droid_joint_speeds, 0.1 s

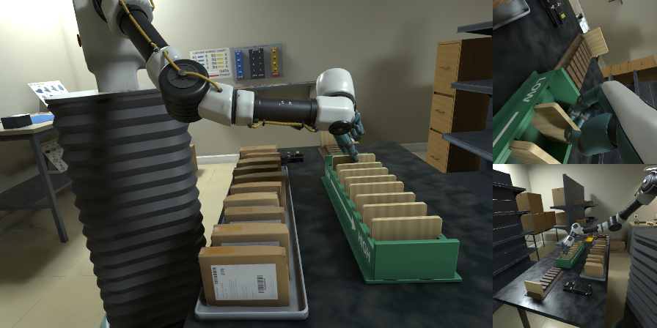R joints 14 45 60 -93 61 71, 498 -435 842, 39 -16 -91, 42 90 3, 3, tips 15 38 124, 24 56 125, 6 56 125, -10 43 56, -22 41 51. Torso joints 381. Base. Camera -19 -1054 1093, 32 89 -31, 93 -36 -9

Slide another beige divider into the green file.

[0.01, -0.02, -0.05, -0.01, -0.01, -0.04, 1.00, -0.005, -0.055, 0.015, 0.009, 0.035, 0.010, 0.000, 0.030, 0.010, 0.000, 0.000, 0.000, 0.000, 0.000, 0.000, 0.000, 0.000, 0.000, 0.00]
